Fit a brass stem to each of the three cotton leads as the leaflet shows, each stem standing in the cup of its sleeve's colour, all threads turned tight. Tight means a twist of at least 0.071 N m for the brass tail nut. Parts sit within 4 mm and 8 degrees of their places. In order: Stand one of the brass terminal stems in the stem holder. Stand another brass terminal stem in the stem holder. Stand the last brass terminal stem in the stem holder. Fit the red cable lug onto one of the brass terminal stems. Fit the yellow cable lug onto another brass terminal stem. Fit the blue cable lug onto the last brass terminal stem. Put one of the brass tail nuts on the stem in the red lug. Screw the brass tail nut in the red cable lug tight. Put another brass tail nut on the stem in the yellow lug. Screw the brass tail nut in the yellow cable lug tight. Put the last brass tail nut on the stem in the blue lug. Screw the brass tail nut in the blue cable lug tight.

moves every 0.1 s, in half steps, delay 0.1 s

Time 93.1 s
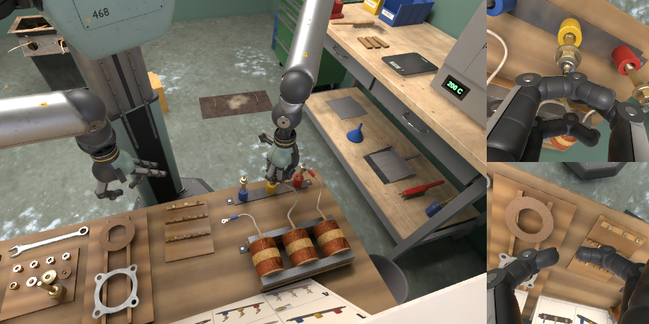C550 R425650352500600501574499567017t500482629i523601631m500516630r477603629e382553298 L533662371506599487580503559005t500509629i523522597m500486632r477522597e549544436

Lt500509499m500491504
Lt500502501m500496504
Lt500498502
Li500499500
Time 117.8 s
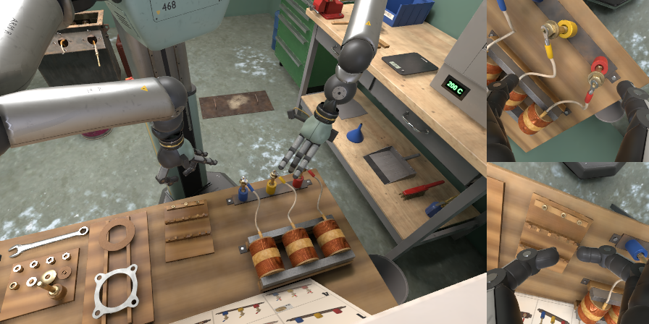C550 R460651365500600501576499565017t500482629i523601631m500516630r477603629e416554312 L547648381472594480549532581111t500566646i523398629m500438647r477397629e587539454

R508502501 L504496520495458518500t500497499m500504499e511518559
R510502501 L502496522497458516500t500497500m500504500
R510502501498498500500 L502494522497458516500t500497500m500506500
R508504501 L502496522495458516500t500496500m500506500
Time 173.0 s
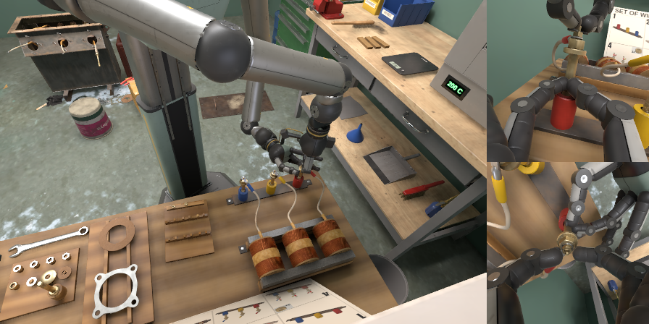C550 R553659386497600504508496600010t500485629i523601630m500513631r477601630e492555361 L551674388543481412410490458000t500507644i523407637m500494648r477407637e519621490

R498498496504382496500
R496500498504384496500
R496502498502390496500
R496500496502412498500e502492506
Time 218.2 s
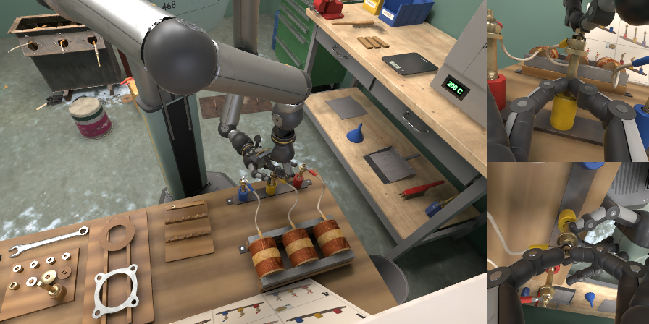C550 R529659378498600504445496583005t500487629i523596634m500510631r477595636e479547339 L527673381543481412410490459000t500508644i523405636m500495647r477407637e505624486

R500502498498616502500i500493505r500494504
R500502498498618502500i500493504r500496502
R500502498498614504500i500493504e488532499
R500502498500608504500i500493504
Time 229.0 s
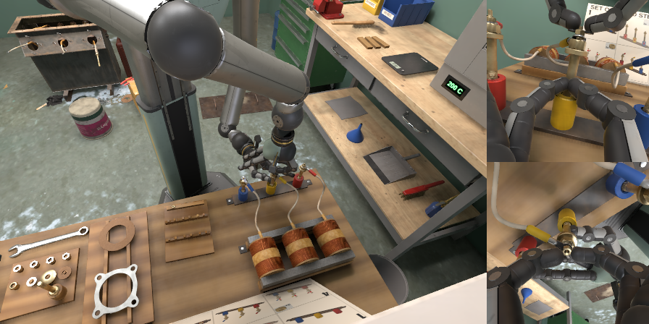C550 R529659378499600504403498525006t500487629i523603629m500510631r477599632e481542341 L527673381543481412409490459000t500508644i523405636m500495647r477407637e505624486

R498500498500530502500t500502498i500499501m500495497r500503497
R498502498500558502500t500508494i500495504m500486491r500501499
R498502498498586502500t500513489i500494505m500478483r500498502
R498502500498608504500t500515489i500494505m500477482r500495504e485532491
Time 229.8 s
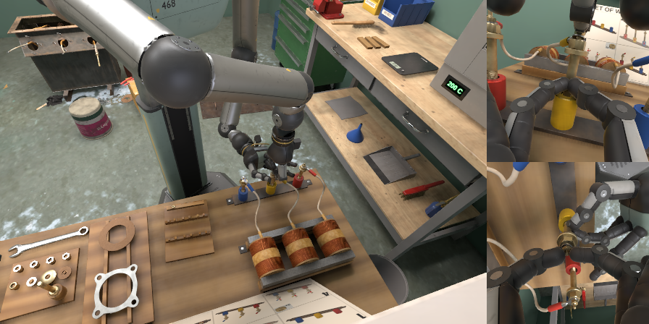C550 R529659378498600505485495599004t500488629i523594636m500509631r477591638e477552338 L527673381543481412410490459000t500508644i523405636m500495647r477407637e504623486

R498502498498616504500i500493504r500493504
R500502498498610504500i500493504r500496502
R498502498498568502500i500493504r500496502
R498502498500522500500i500493504r500495502
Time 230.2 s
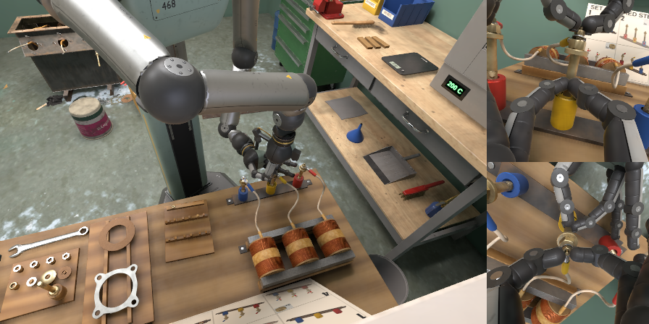C550 R529659378498600505562498578004t500488629i523585641m500509631r477585642e474560337 L527673381543481412410490459000t500508644i523405636m500495647r477407637e505624486

hold
Ri500496502r500496502
Rt500513492i500498501m500480487r500498501
R498500498t500505497i500501500m500492496r500501500
R498498498t500499500i500502499m500499500r500502499
Rm500501500
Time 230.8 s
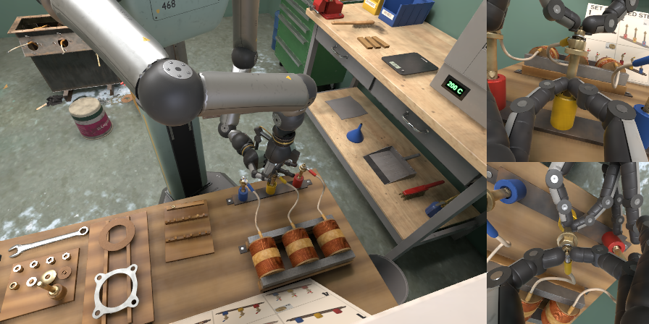C550 R529659378498600505565498576004t500488629i523579645m500509631r477579644e474560337 L527673381543481412410490459000t500508644i523405636m500495647r477407637e505624486

R498498498500496500500t500499500
R498496498500474498500t500498500m500502500
R498496498502444498500i500507496m500503500r500507496e508478499
R498498498502416498500i500513492r500512493
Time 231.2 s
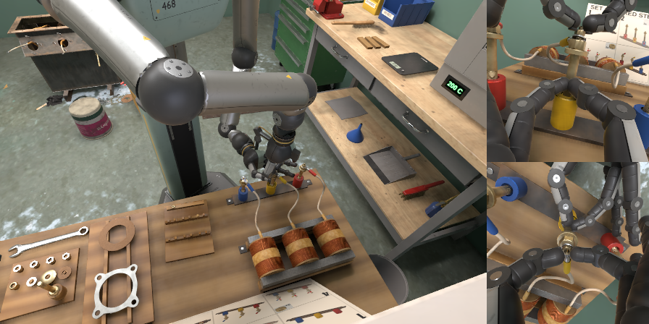C550 R529659378498600504559497581006t500487629i523581644m500510631r477581644e474560337 L527673381543481412410490459000t500508644i523405636m500495647r477407637e505624486

R498498498502396496500i500514492r500515491
R496500498504386496500i500513491r500512492e510466501
R496500498504384496500i500510492r500510493
R498498496502384496500i500507494
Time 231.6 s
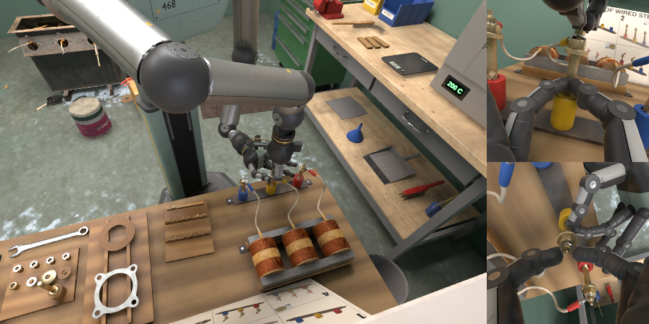C550 R529659378498600505489495599009t500486629i523595636m500512631r477596635e477553337 L527673381543481412409490459000t500508644i523405636m500495647r477407637e505624486

R498498496502386496500i500505496e513460507
R498500498502384496500r500503497
R498502498502388496500
R498502496502428498500
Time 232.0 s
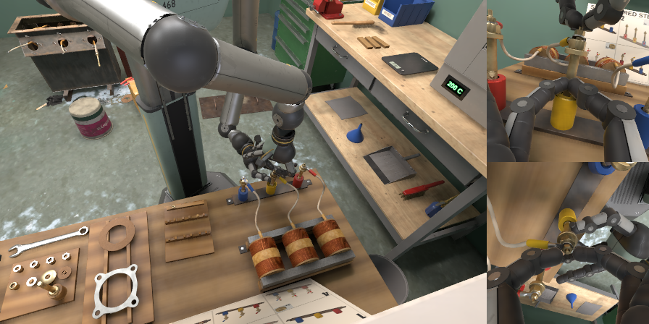C550 R529659378498600504416496555009t500486629i523602629m500513631r477601631e480545339 L527673381543481412410490459000t500508644i523405636m500495647r477407637e505623486

R498500496502472498500r500501499
hold
hold
R498500500t500502500m500498500
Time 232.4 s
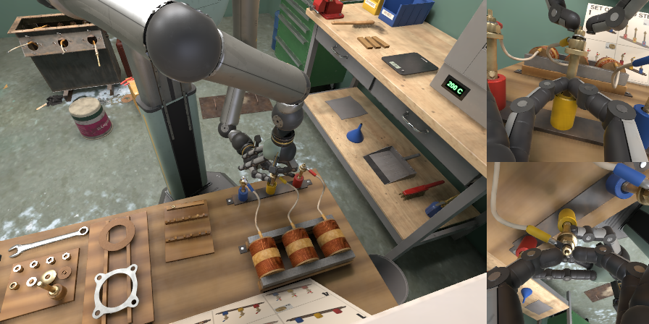C550 R529659378498600504403497525009t500486629i523602629m500513631r477602629e481542340 L527673381543481412410490459000t500508644i523405636m500495647r477407637e505623486

R498502500500500502500t500505500m500495500
Rm500495500
R498500498500506500500t500505500m500495500
R496500498500530500500t500502498m500495497
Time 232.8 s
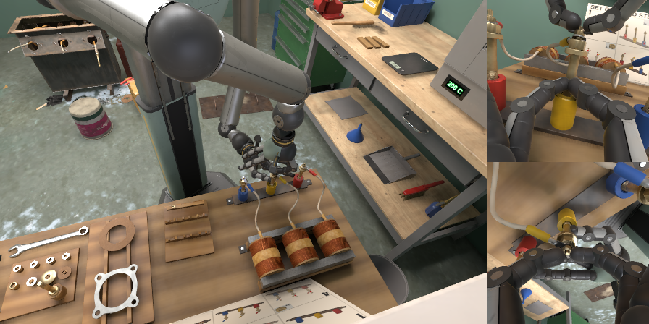C550 R529659378498600504403497525004t500488630i523602629m500510631r477602629e481543341 L527673381543481412410490459000t500508644i523405636m500495647r477407637e505623486

R496500498498558502500t500508494i500498502m500486491r500496504e496514496
R496502500498586504500t500513489i500494505m500479483r500494505
R498502500498608504500t500515488i500492506m500477482
R498500500498614502500t500516488i500493506m500476482r500494505
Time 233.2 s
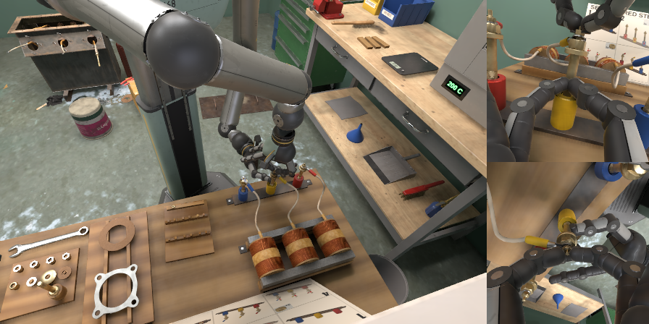C550 R529659378498600504421495561004t500488630i523601631m500509631r477600631e480546339 L527673381543481412410490459000t500508644i523405636m500495647r477407637e505624486

R498500500498616502500i500494505r500494505
R498500500498616504500i500493504r500493505e490532497
R498502500498616504500r500493505
R498502500496616504500
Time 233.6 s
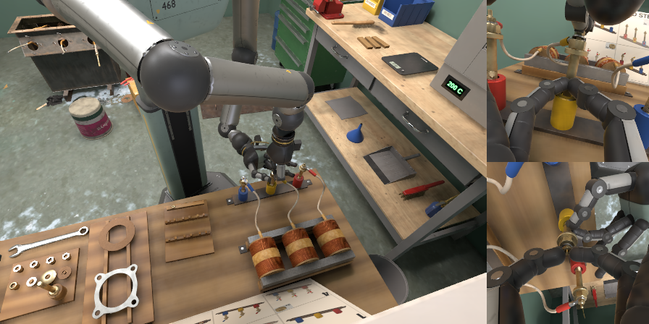C550 R529659378498600505496495600004t500488630i523593637m500509631r477593637e477554338 L527673381543481412410490459000t500508644i523405636m500495647r477407637e505624486

R498502500498608504500r500496503
R498502500500568502500
R498502500500524500500r500499501
Rr500501499
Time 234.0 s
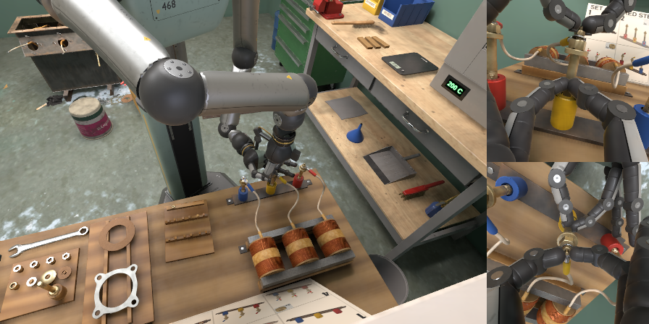C550 R529659378498600505564498577004t500488630i523584643m500509631r477588641e474561337 L527673381543481412410490459000t500508644i523405636m500495647r477407637e505624486

hold
Rt500512491i500504498m500481487r500501499
R498500500t500504497i500501499m500493496r500502499e504488500
R498498498t500499500i500501500m500500501r500502499e506482500
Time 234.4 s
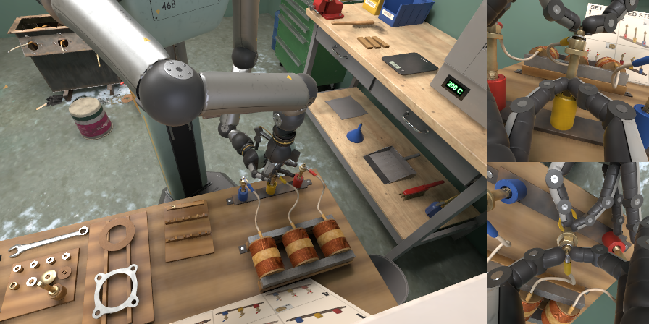C550 R529659378498600504565498576004t500488630i523584643m500509631r477585643e474561337 L527673381543481412409490459000t500508644i523405636m500495647r477407637e505624486

Ri500499501m500501500e506484500
R498496498500496500500t500499500i500497502r500502499
R498496498500472498500t500498500i500497502m500502500e508480501
R498498498502442498500i500506496m500503500r500507496
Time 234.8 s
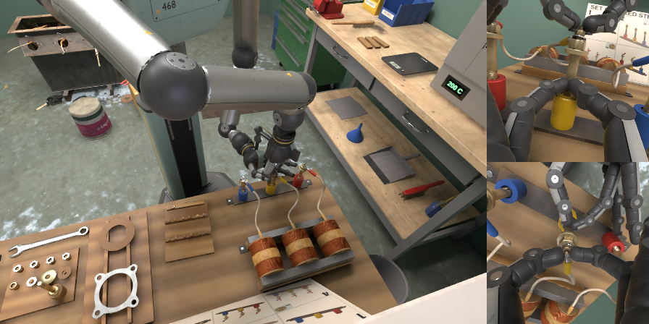C550 R529659378498600504564498577005t500487630i523585643m500510631r477586642e475557337 L527673381543481412410490459000t500508644i523405636m500495647r477407637e505624486

R498498498502414498500r500506496
R496498498504392496500t500499499i500512492r500511492
R498498498504386496500i500514489m500501499r500511491
R498500496504384496500r500509492
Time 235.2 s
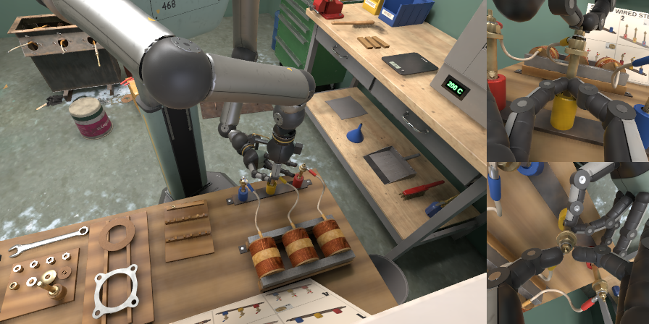C550 R529659379498600504509496600009t500486630i523588640m500512631r477593638e477552338 L527673381543481412409490459000t500508644i523405636m500495647r477407637e505624486

R498500498504384496500r500504497
R496498498502384496500i500506495r500506494
R496500496502386496500i500506495r500504496
R498502496504392496500i500506495r500504497
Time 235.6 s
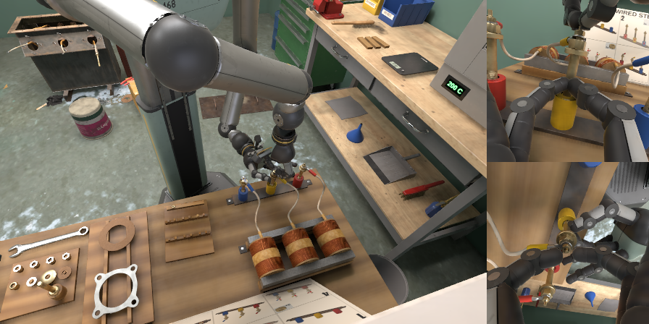C550 R529659379498600504429495570009t500485629i523596635m500513630r477599632e480545340 L527673381543481412410490459000t500508644i523405636m500495647r477407637e505624486

R498500498502434498500i500506494
R498498498500476498500i500504496
R498500498i500503497
R498500498502500500500i500504496
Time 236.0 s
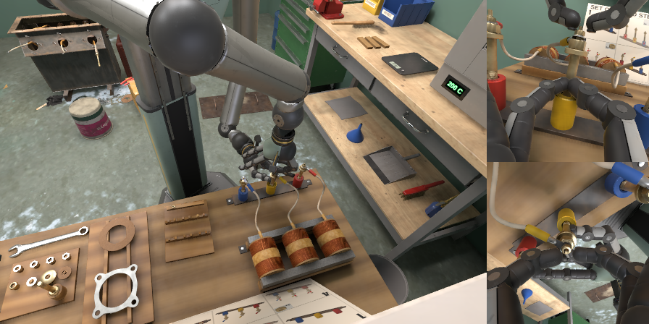C550 R529659378498600504403497525009t500485629i523600632m500513630r477603629e482540341 L527673381543481412409490459000t500508644i523405636m500495647r477407637e505624486

R498500498i500504496
hold
Rt500502500i500503497m500499500
R500502498t500505500m500495500
hold
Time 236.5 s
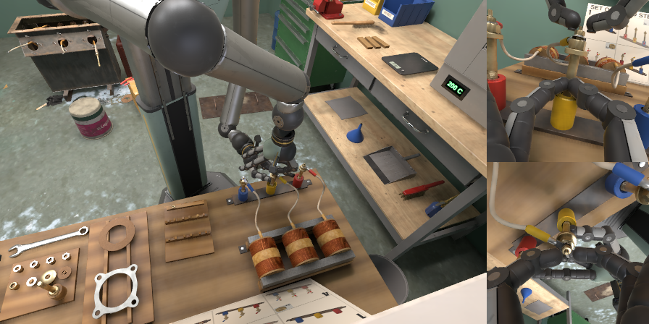C550 R529659378498600505403497525009t500486629i523599632m500513630r477603629e482540341 L527673381543481412410490459000t500508644i523405636m500495647r477407637e505624486

R498502498498500500500t500504500m500495500
R498500498498506500500t500500499m500499499
R498502498500530500500t500505496i500502498m500490494r500497503
R498502498500558500500t500511492i500499501m500482487r500494505
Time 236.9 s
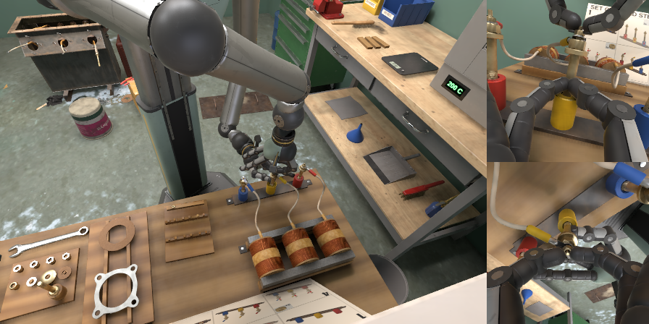C550 R529659378498600504404497526004t500488630i523599633m500510631r477603629e482541342 L527673381543481412410490459000t500508644i523405636m500495647r477407637e505624486

R498500498498586502500t500515489i500496503m500477482r500494505e489524491
R498500500498608504500i500495504r500494505
R498500500498616504500i500494504m500476483r500494505
R498500500498616504500i500494504r500494505
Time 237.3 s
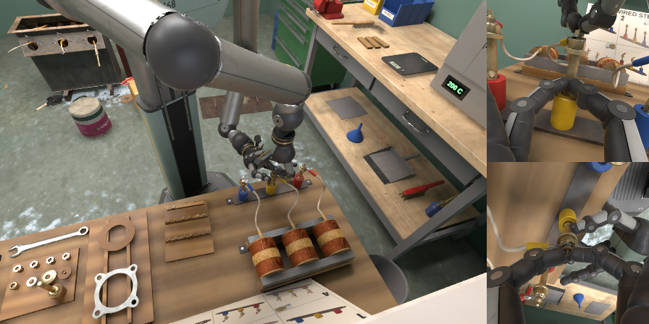C550 R529659378498600504436496576004t500488629i523595636m500510631r477597634e480546339 L527673381543481412410490459000t500508644i523405636m500495647r477407637e505624486

R498500500498616502500r500493505e488536495
R500502500496616502500i500494504
R500502498498616504500i500494504
R498502498498606504500r500498501
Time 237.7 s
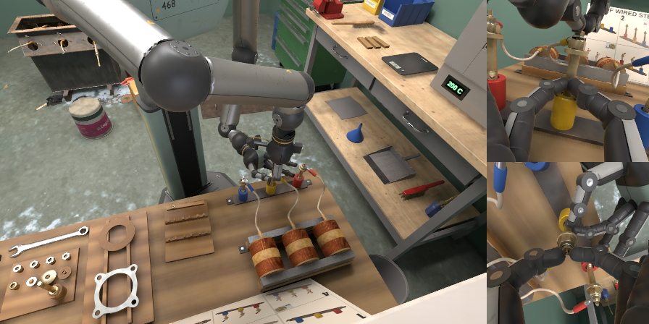C550 R529659378498600504519497598004t500488629i523589640m500509631r477590639e477555338 L527673381543481412410490459000t500508644i523405636m500495647r477407637e505623486

R498502498498566502500i500498501r500498501e496514500
R498502498500524500500r500497502
Rr500496502
Ri500499500
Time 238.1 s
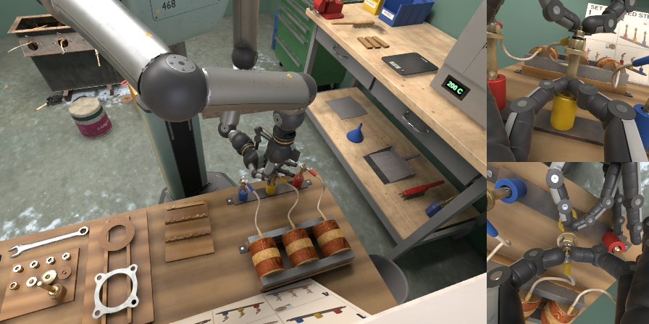C550 R529659378498600504565498576004t500488629i523584643m500509631r477587641e475559338 L527673381543481412410490459000t500508644i523405636m500495647r477407637e505624486

Rt500512492m500481487r500499500
R498500498t500504497m500493496r500502499
R498498498t500499500i500501500m500500501r500503499
Rm500501500
R498498498500494500500t500499500
R498496498500472498500t500498500m500502500
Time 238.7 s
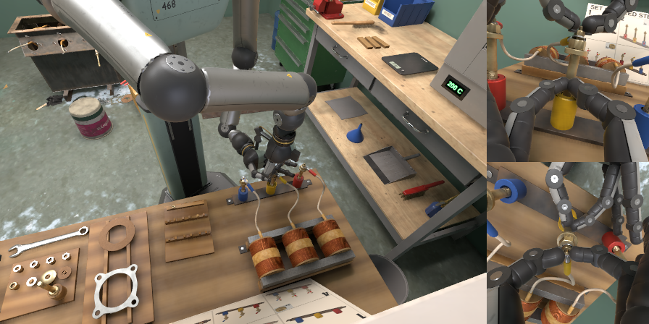C550 R529659378498600504565498576004t500487629i523585642m500509631r477587641e475559338 L527673381543481412409490459000t500508644i523405636m500495647r477407637e505624486

R498496498502442498500i500506496m500503500r500504497
R498498498502414498500i500509494
R498500498502392496500i500510493r500511492
R496500498504386496500i500510493e516460505
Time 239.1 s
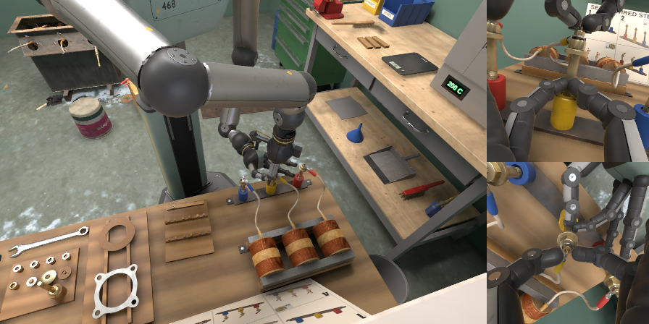C550 R529659378498600504529497596008t500486629i523589640m500512631r477588641e476555338 L527673381543481412409490459000t500508644i523405636m500495647r477407637e505624486

R496498498504384498500i500509493
R498498496502386496500i500508494r500504497
R498500498502384496500r500504496
R496500496504384498500i500503497r500504496
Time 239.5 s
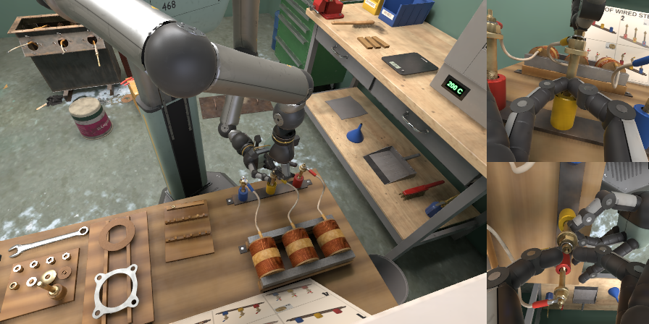C550 R529659378498600504446496584009t500486629i523600632m500513631r477597634e479547339 L527673381543481412410490459000t500508644i523405636m500495647r477407637e505624486

R496500496504392498500
R498500496502432498500i500503497
hold
Rr500504497
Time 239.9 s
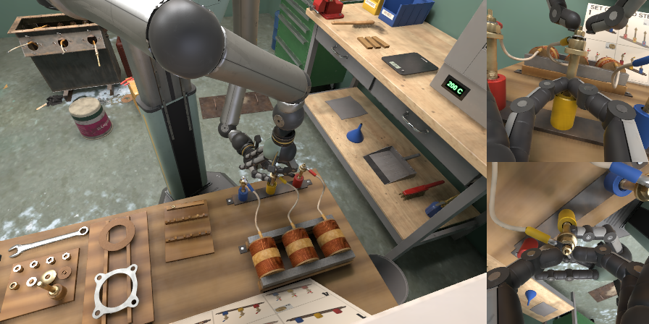C550 R529659378498600504404497526009t500486629i523600632m500513631r477597634e482541341 L527673381543481412409490459000t500508644i523405636m500495647r477407637e505624486

hold
Rt500502500i500502498m500497500r500505495
R498502498500500498500t500505500m500494500
R496504498
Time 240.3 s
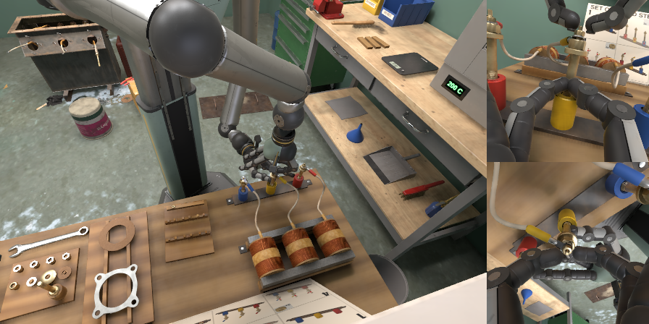C550 R529659378498600504403497525009t500486629i523600631m500512631r477599632e482541341 L527673381543481412410490459000t500508644i523405636m500495647r477407637e505624486

Rt500505500i500503497m500494500
R496502500502504500500t500503498i500503497m500494497
R498502500502528502500t500508493i500501499m500486490r500502499e498508498
R498504500500558502500t500514489i500497502m500478482r500499501
